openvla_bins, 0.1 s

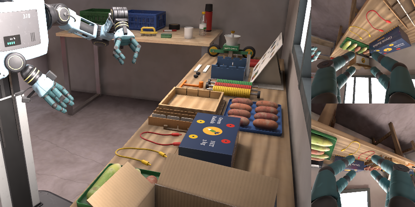R -314 2 1191, 66 62 43, -25 -35 90, 32, tips 19 -24 131, 19 24 131, -19 24 131, -19 -24 131. L -110 -182 1363, 21 91 -37, 95 -11 28, 32, tips 19 24 131, 19 -24 131, -19 -24 131, -19 24 131. Base. Camera 635, 0 -93 -37

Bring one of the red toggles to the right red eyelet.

127 128 128 128 128 128 74 128 128 128 128 128 128 128 128 128 128 128 128 127 128 128 128 128 128 75 128 128 128 128 128 128 128 128 128 128 128 128 131 131 128
